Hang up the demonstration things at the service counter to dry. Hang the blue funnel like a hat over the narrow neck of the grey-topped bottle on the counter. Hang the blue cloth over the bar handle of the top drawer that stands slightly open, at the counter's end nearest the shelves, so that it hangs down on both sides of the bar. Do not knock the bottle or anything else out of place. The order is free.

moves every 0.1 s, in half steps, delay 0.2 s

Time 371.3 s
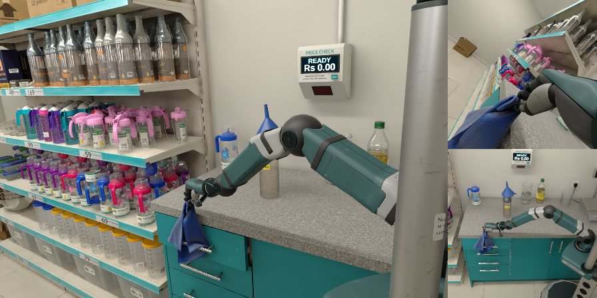C515 R460623522466585541446447566000t514539625i521553626m504550625e543543428

R489556482500496500500
R492556487
R496558492
R497562497
R498560499
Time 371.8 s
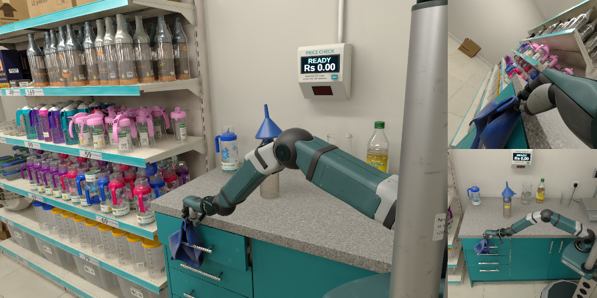C515 R458640518466585540444447564000t514539625i521553626m504549625e539553430

R499558497
R492548487500498500500
R482536473500496500500
R473522462500494500500
R468514456500492500500
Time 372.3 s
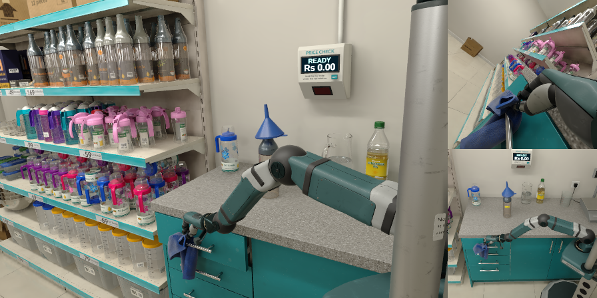C515 R456653516465585539444448564000t514539625i521553626m504549625e536562431

R469522458500492500500
R475536468500494500500
R483548482
R492554493
R496556499
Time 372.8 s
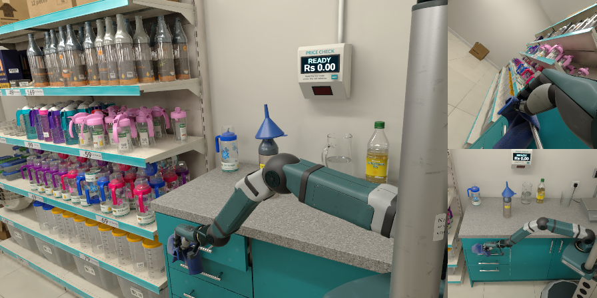C515 R449660507463585537440448560000t514539625i521553626m504549625e532566429

R497550501
R498530499
hold
hold
R500500500
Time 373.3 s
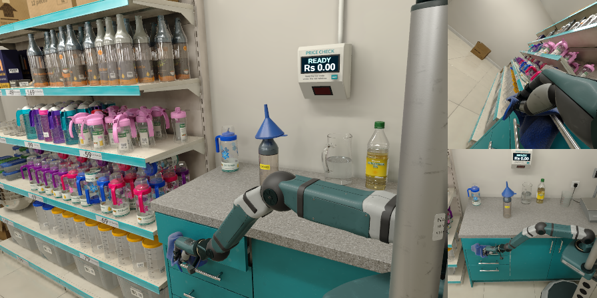C515 R448671506463585537440448560000t514539625i521553626m504549625e531577429

hold
hold
hold
hold
hold
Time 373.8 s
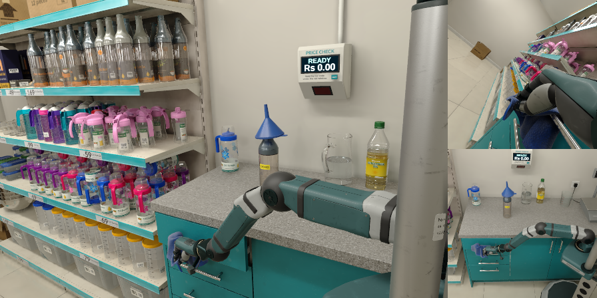C515 R448671506463585537440448560000t514539625i521553626m504549625e531578429

hold
hold
hold
hold
hold
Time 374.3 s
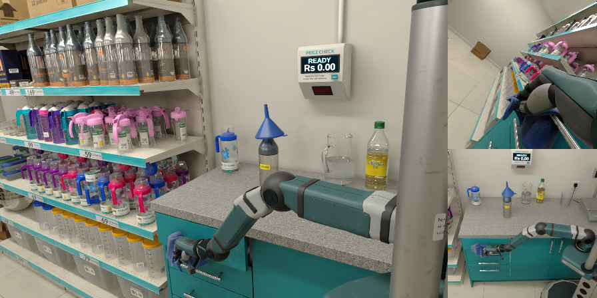C515 R448671506463585537440448560000t514539625i521553626m504549625e531578429

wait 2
Rt505535482i497476488m501492494
Rt502511495i499500499m500507499
Rt501485499i500517499m500517500
Rt500478500i499522499m500520500
Rt501475500i499522498m500519500
Rt500487500i500511499m500512500
